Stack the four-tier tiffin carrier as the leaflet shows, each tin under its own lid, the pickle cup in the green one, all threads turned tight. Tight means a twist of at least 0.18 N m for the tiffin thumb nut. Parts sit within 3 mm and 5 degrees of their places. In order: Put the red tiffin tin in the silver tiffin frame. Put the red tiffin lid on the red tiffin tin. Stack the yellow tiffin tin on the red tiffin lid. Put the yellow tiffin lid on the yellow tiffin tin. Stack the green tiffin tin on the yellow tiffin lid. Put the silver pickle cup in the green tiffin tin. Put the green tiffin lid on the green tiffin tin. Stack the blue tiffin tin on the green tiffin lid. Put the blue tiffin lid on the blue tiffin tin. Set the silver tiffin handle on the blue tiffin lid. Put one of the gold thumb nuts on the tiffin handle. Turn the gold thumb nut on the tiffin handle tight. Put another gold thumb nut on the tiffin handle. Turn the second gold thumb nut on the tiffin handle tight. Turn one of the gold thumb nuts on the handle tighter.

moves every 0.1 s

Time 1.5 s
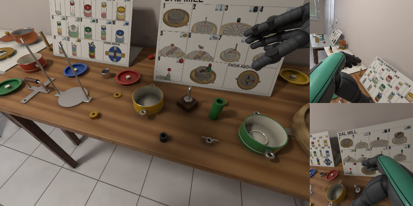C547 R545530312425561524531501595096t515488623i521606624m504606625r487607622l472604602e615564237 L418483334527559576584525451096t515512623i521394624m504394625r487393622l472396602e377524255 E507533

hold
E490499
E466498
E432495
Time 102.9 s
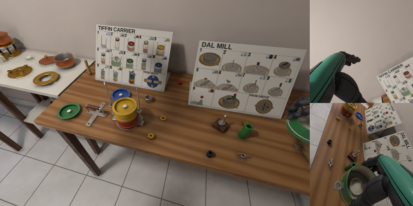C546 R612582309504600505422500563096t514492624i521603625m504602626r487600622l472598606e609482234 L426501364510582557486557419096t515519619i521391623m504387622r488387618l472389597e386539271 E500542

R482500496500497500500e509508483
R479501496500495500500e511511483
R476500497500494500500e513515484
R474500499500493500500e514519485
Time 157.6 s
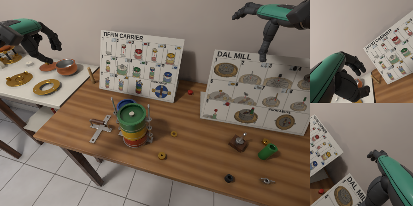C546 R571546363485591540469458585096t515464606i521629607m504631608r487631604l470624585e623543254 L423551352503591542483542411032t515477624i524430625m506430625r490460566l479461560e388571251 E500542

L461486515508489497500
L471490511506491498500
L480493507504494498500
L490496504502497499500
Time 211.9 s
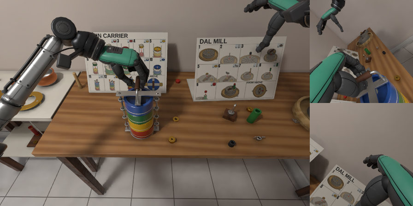C546 R574538364490582557486442581096t515481620i521613620m503613622r488614618l474605602e625542249 L486570338532595502405532498007t514463624i524441625m506442625r490457557l478458552e407569278 E500542

L499503500
L500503500
L500504500
L499503500
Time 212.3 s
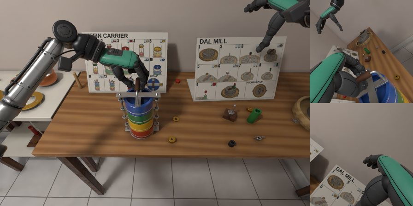C546 R574538364490582557486442581096t515481620i521613620m503613622r488614618l474605602e625542249 L486572339532595502405532498007t514463624i524441625m506442625r490457557l478458552e407570278 E500542

L499501500
L500500500
hold
hold
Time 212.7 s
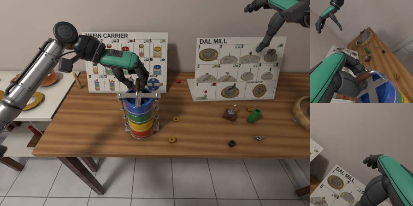C546 R574538364490582557486442581096t515481620i521613620m503613622r488614618l474605602e625542249 L486572339532595502405532498006t515463624i523442624m506442625r490457557l478458552e407570277 E500542

Lt502495499i499503499
hold
L500500499
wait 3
L500500499t500498500i500501500m500501500
Lt500501500i500501500m500501500
Li500499500m500499500
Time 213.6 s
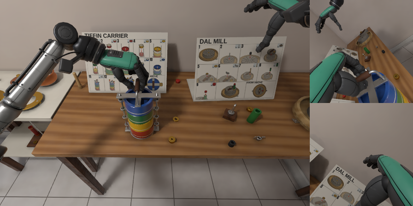C546 R574538364490582557486442581096t515481620i521613620m503613622r488614618l474605602e625542249 L486573339532595502405532498006t515463624i523442625m506443625r490457557l478458552e407570277 E500542

Lt500501500i500498500m500498500
Lt500502500i500497500m500497500
Lt500503500i500496500m500496500
Lt500510500i500491500m500491500r500501502l500501501
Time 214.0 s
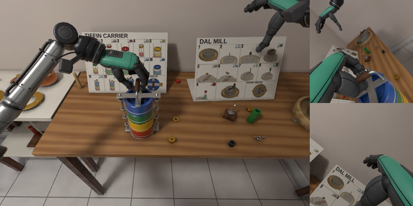C546 R574538364490582557486442580096t515481620i521613620m503613622r488614618l474605602e625542249 L486573339532595502405532498012t515466624i523439625m506440625r490457557l478458552e407570277 E500542

Li500492501m500491500r500500504l501502505
Lt500507500r500502505l500501503
Lr500500504l501502503
Lr500500502l500502503
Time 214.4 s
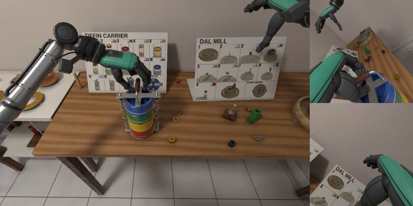C546 R574538364490582557486442580096t515481620i521613620m503613622r488614618l474605602e625542249 L486573339532595502405532498029t515475624i523431625m506431625r490459562l479461556e407570277 E500542

Lr500500502
Lr500500502l500500502
hold
Lr500501501l500499501
Lr500501501
L500497500
L500491500r500501501
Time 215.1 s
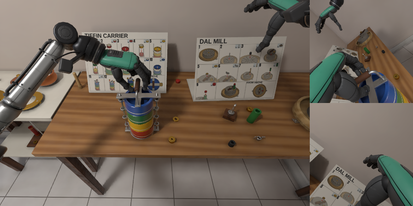C546 R574538364490582557486442580096t515481620i521613620m503613622r488614618l474605602e625542249 L486572339532595502405532498029t514475624i523431625m506431625r490459565l478461559e407570277 E500542

L500485500
L500481500
L500484500
L500492500
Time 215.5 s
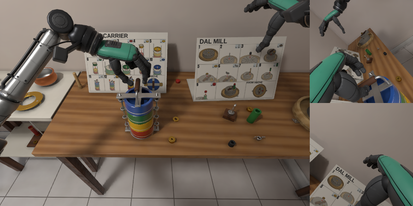C546 R574538364490582557486442580096t515481620i521613620m503613622r488614618l474605602e625542249 L486566339532595502405532498029t514475624i523431625m506431625r490460566l478461559e407567280 E500542

hold
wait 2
Lt500505501i500494501m500504498
Lt500515502i498482502m499516487
Lt500527501i496472500m499523470
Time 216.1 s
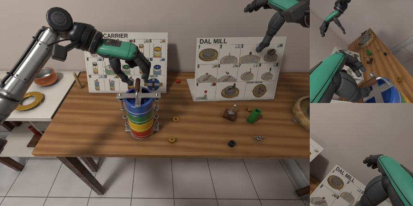C546 R574538364490582557486442580096t515481620i521613620m503613622r488614618l474605602e625542249 L486565339532595502405532498033t514478625i523427626m506434623r490460566l478461559e408567280 E500542

Lt501530498i495473497m500519460
Lt501522497i494482496m501507469
Lm501500483
Lm500500492
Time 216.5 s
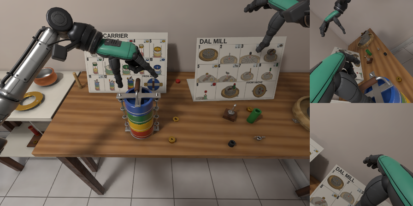C546 R574538364490582557486442580096t515481620i521613620m503613622r488614618l474605602e625542249 L486565339532595502405532498072t515511623i516395624m506455578r490460566l478461559e408567280 E500542

Lm500501496
hold
hold
L501486499t500494502i500506502
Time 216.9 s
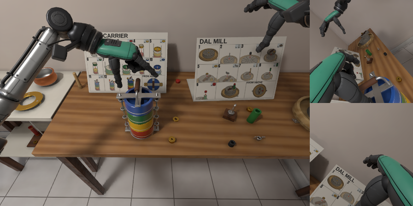C546 R574538364490582557486442580096t515481620i521613620m503613622r488614618l474605602e625542249 L486565339532595502405532498072t515512623i515394624m506456575r490460566l478461559e408567280 E500542

L505472497500499500500t500489502i500513502
L515469492500497500500t500485501i500517501
L525474486499493501500i500512500
L534485481499488502500t500492499i500510500
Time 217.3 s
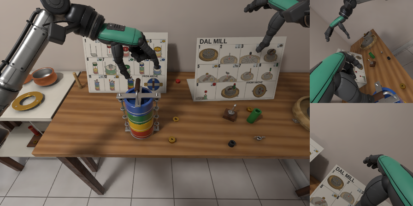C546 R574538364490582557486442580096t515481620i521613620m503613622r488614618l474605602e625542249 L490555336532595503405532495050t516499625i515411625m506456574r490460566l478461559e410563283 E500542

L539498478499485502500t500490500i500512500
L540513477499484502500t500488500i500511500
L538524479498483502500t500489500i500505500
L530532483498483501500t500499500i500502500
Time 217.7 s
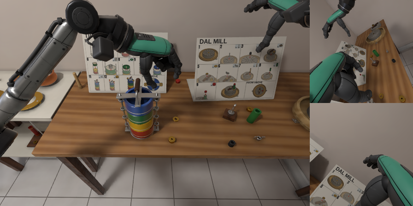C546 R574538364490582557486442580096t515481620i521613620m503613622r488614618l474605602e625542250 L508559327526596508408527470030t515485625i515424626m506456574r490460566l478461559e412565284 E500542

L520538489499483501500t500496499i500508499m500500497r500499498l501500499
L512544493499482502500t500498500i500501500m500501500r500499500l501500500
L507549496499482503500t500497500i500502500m500500501
L503551498499483502500i500497500r500500501l500500501
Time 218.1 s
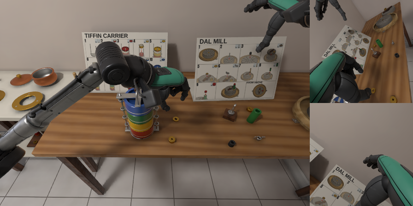C546 R574538364490582557486442581096t515481620i521613620m503613622r488614618l474605602e625542250 L515577323521597512419524447025t516482624i515427625m506457574r490459566l479461559e414573279 E500542

L501552499499484502500
L500553500499485502500
L501553500499485502500
L501549500499486503500
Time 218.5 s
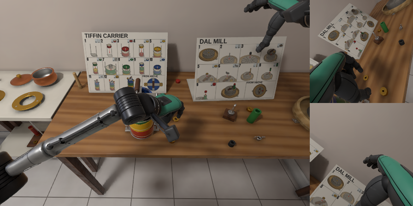C546 R574538364490582557486442581096t515481620i521613620m503613622r488614618l474605602e625542249 L515600323515598514432520429026t516482624i516425625m506456575r490459566l479461560e415583271 E500542

L501544499499487503500e508515486
L500534500499490502500
L500522500500493501500
L500511500
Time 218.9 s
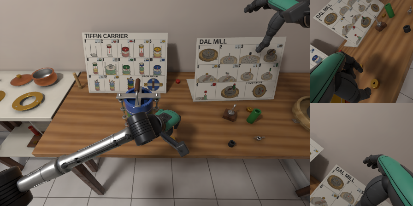C546 R574538365490582557486442580096t515481620i521613620m503613622r488614618l474605602e625542249 L515615323510598514443517420026t516482624i516425625m506456575r490459566l479461560e418588266 E500542

L500503500500499500500
hold
hold
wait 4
L501506502497500502500
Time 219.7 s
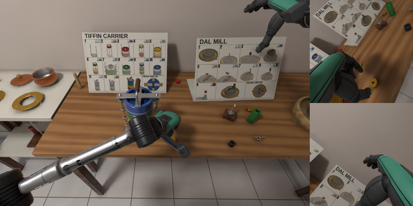C546 R574538365490582557486442580096t515481620i521613620m503613622r488614618l474605602e625542249 L515616323510598514444517419026t516482624i516425625m506456575r490459566l479461560e418588266 E500542

L502512503494500504500
L504517504492500506500
L505519504492500506500
L504517503494500505500
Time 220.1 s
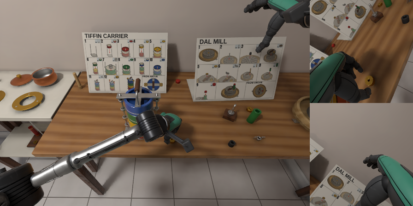C546 R574538365490582557486442581096t515481620i521613620m503613622r488614618l474605602e625542249 L516623325503600504443505418026t516482624i516425625m506456575r490459566l479461560e424588269 E500542

L502514502496500503500
L500512501
L500511500
L500507499
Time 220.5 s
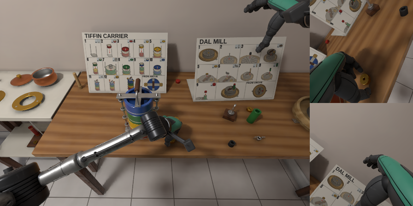C546 R574538365490582557486442580096t515481620i521613620m503613622r488614618l474605602e625542249 L516629325500600500443500418026t516482624i516425625m506456575r490459566l479461560e426589269 E500542

hold
L500500500
hold
Lt499497500i499502500
Lt499495500i499504500
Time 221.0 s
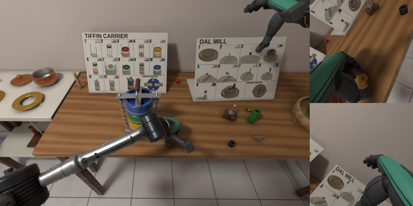C546 R574538365490582557486442580096t515481620i521613620m503613622r488614618l474605602e625542249 L516629325500600500443500418025t515481624i515425625m506456575r490459566l479461560e426589269 E500542

Lt500495500i500504500
Lt500495500i500504500
Lt500496500i500504500
Lt500496500i500504500
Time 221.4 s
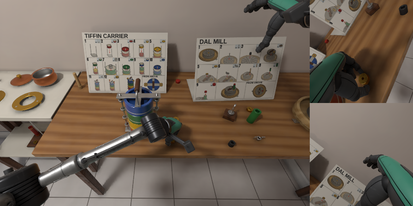C546 R574538365490582557486442580096t515481620i521613620m503613622r488614618l474605602e625542249 L516629325500600500443500418016t515474624i515430625m506456574r490459566l479461560e426589269 E500542

Lt500496500i500505500
Lt500496500i500505500
Lt500496500i500505500
Lt500498499i500503499
Lt500494498i501507498m500500498r500500498l500500498
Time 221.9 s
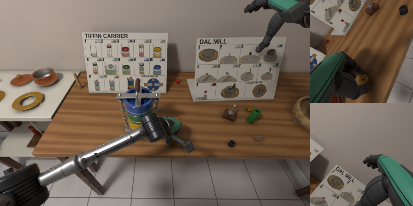C546 R574538365490582557486442580096t515481620i521613620m503613622r488614618l474605602e625542249 L516629325500600500443500418012t515471625i515433626m506456574r490459566l479461560e426589269 E500542

Lt500492498i501508498m500500497r500500497
Lm500500497l501500497
Lt501491498i501508498m500500497r500500497
Lm500500497r500500497l501499498
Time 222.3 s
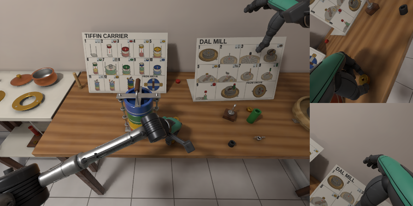C546 R574538365490582557486442580096t515481620i521613620m503613622r488614618l474605602e625542249 L516629325500600500443500418011t515471624i515434625m506456571r491460563l479461557e426589269 E500542

Lm500500497l500500498
Lm500500497r499500497l500500498
L500499500
L500495500m500500497r500499497l500499498
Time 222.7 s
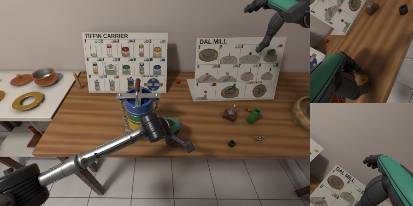C546 R574538365490582557486442580096t515481620i521613620m503613622r488614618l474605602e625542249 L516629325500600500443500418011t515471624i515435625m506456568r490460560l479460554e426589269 E500542

L500489500
L500480500m500500497r500499498l500499498
L499470500
L499460500
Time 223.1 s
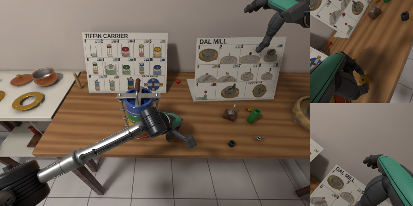C546 R574538365490582557486442580096t515481620i521613620m503613622r488614618l474605602e625542249 L516621325500600501443501418011t515471624i515435625m506456564r490459557l478459552e426588271 E500542

L499453500m500499499r500499499l500499499e502487517
L498449501
L497448501
L495448502
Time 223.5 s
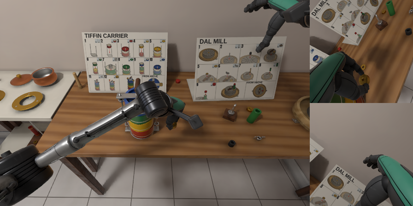C546 R574538364490582557486442581096t515481620i521613620m503613622r488614618l474605602e625542249 L516603325500600501443501418011t515471624i515435625m506455563r490458556l478458551e427582278 E500542

L493449502
L491449503499499500500
L488450504499498500500
L483452505500496501500
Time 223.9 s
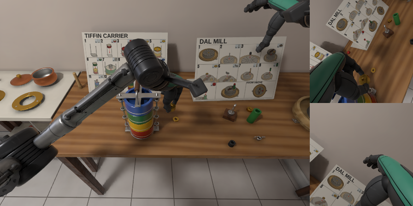C546 R574538364490582557486442580096t515481620i521613620m503613622r488614618l474605602e625542249 L512578327500600500444500417011t515471624i515435625m506455563r490458556l478458551e429575285 E500542

L478455506500494501500
L471461509499492500500e490479510
L464468511500491500500e474472508
L457476513500491500500e461469502
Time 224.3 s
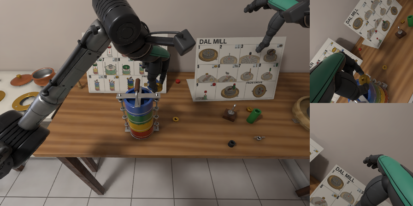C546 R574538365490582557486442580096t515481620i521613620m503613622r488614618l474605602e624542249 L500562330500600500454500411011t515471624i515435625m506455563r490458556l478458551e424565289 E500542

L454485514499492500500e462479495
L453496515499492500500e467493487
L454508514500491501500
L458517512500491501500
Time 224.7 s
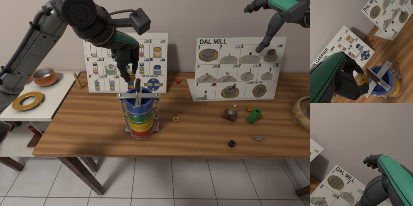C546 R574538365490582557486442580096t515481620i521613620m503613622r488614618l474605602e625542249 L480559336500600500466500406011t515471624i515435625m506455563r490458556l478458551e409561284 E500542

L465523510500492500500
L478524507500494500500
L490521503500496500500
L497512501
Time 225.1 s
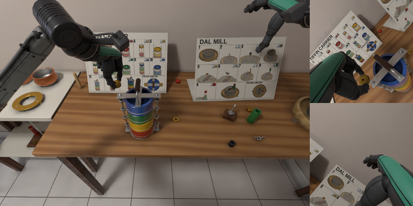C546 R574538365490582557486442580096t515481620i521613620m503613622r488614618l474605602e625542249 L470569339501600499474500403011t515471624i515435625m506455563r490458556l478458551e402564277 E500542

L500504500
hold
hold
hold
L500502500501500501500t502491498r499499500
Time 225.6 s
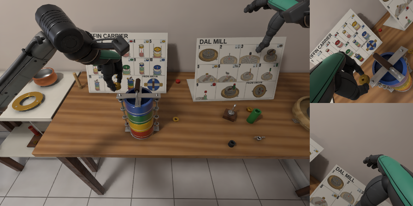C546 R574538365490582557486442580096t515481620i521613620m503613622r488614618l474605602e625542249 L469570339500600500475500403011t515471624i515435625m506455563r490458556l478458551e401565276 E500542

L501504500
L502505499501500500500
L502504499502500500500
L502505499
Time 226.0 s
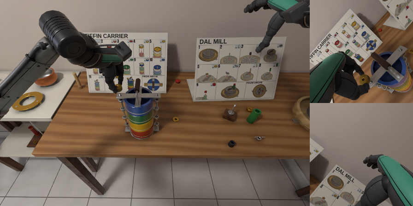C546 R574538365490582557486442580096t515481620i521613620m503613622r488614618l474605602e625542249 L470572339500600502475501403011t516471624i515435625m506455563r490457556l478458551e401566275 E500542

L502505499501500500500
L501505499
L501505500501500500500
L501505500
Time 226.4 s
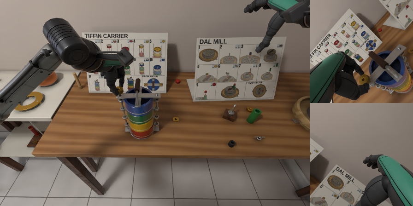C546 R574538365490582557486442580096t515481620i521613620m503613622r488614618l474605602e625542249 L471575339499600503475503403011t516471624i515435625m506455563r490457556l478458551e401567274 E500542

L500505500
L500504500
L500504500
L500504500
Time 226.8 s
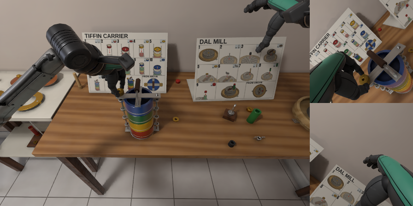C546 R574538365490582557486442580096t515481620i521613620m503613622r488614618l474605602e625542249 L471576339499600503475503403011t516471624i515435625m506455563r490457556l478458551e401568274 E500542

L500505500
L500504500
L500499500
hold
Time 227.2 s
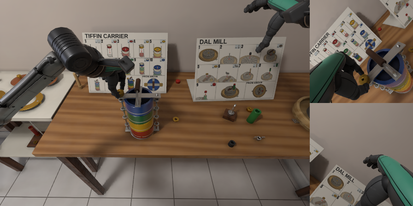C546 R574538365490582557486442580096t515481620i521613620m503613622r488614618l474605602e625542250 L471578339499600503475503403011t516471624i515434625m506455563r490457556l478458551e400568273 E500542

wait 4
L501500500t501493498i501506498
Lt500497499i500502499
Lt500501500i500499500
Lt500501500i500499500
Lt500502500i500498500
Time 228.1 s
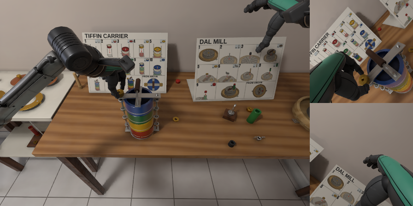C546 R574538365490582557486442580096t515481620i521613620m503613622r488614618l474605602e625542249 L471578339499600503475503403014t515473624i515433625m506455563r490457556l478458551e400568273 E500542

Lt500502500i500498500
Lt500505500i500496500m500500501r500500501l500500501
Li500497500m500501505r500501502l501502503
Lm500500506r500502506l501503504
Lm500500506r500501504l500501504
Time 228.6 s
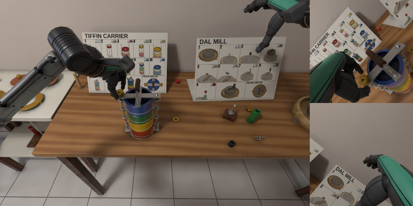C546 R574538365490582557486442580096t515481620i521613620m503613622r488614618l474605602e625542249 L471578339499600503475503403020t515477624i515429625m506456567r490459559l479460554e400568273 E500542

Lm500500506l500501503
Lm500500502r500500502
Lm500500502l501500502
L500500499499500499500m500500502r500500502l501500502
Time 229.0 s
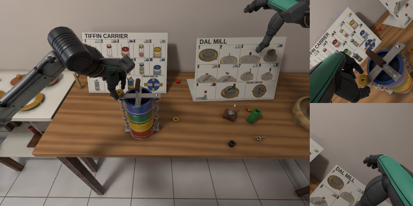C546 R574538365490582557486442580096t515481620i521613620m503613622r488614618l474605602e625542249 L471578339499600503475503403021t515478624i515429625m506456572r490459563l478461557e400568273 E500542

L501501499497500499500r500500502
L501501499r500500502l500500502
Lm500500501
Lr500501501
